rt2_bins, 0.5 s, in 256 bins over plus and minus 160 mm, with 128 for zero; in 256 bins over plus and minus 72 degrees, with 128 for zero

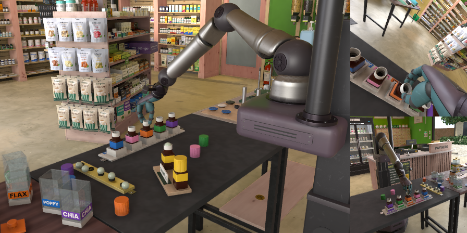R 735 -90 109, 0 0 -100, 100 0 0, 25, tips 15 26 124, 24 65 125, 7 66 125, -10 43 56, -22 42 51. Base. Camera -285 916 582, 62 -73 -30, -76 -65 0

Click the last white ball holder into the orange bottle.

0 128 128 118 128 128 128 232 129 142 122 127 122 126 128 122 126 128 128 128 128 127 129 128 128 128
